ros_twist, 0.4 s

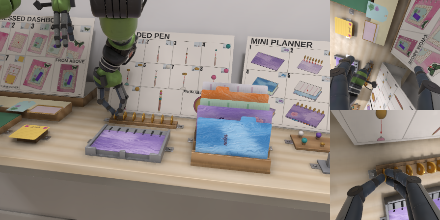R 598 30 37, 11 -15 -98, 13 -98 16, 0, tips 0 -7 144, 12 8 146, -12 8 146. L 636 218 246, 0 -9 -100, 93 36 -3, 126, tips 0 75 145, 12 -74 147, -12 -74 147. Base. Camera -339 -434 434, 89 28 -35, 31 -95 3

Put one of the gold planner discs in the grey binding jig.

right_twist: {linear: {x: -0.017, y: -0.036, z: 0.070}, angular: {x: 0.00, y: 0.00, z: 0.00}}
right_gripper: {position: 0.000}
right_thumb: {thumb_x: 0.000, thumb_y: 0.000, thumb_z: 0.000}
right_index: {index_x: 0.000, index_y: 0.000, index_z: 0.000}
right_middle: {middle_x: 0.000, middle_y: 0.000, middle_z: 0.000}
left_twist: {linear: {x: 0.000, y: 0.000, z: 0.000}, angular: {x: 0.00, y: 0.00, z: 0.00}}
left_gripper: {position: 0.126}
left_thumb: {thumb_x: 0.000, thumb_y: 0.000, thumb_z: 0.000}
left_index: {index_x: 0.000, index_y: 0.000, index_z: 0.000}
left_middle: {middle_x: 0.000, middle_y: 0.000, middle_z: 0.000}
cmd_vel: {linear: {x: 0.000, y: 0.000}, angular: {z: 0.000}}
